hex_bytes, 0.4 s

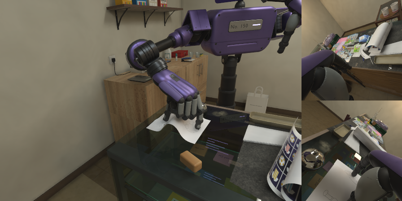R 115 397 673, 0 100 -1, 82 -1 -57, 91, tips 25 -3 220, 26 152 220, 11 76 126, -17 71 112, -37 69 101. L 697 159 839, 0 100 0, -17 0 99, 168, tips 26 19 216, 37 -182 218, 7 -183 219, -22 -184 213, -49 -181 180. Camera 423, -3 39 92, 100 7 0

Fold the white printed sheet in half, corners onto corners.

800800800800800800D6580E9137AF8166FE7BC8008077B48048107AB8098137BE800800800800800800000800800800800800800800800800800800800800800800
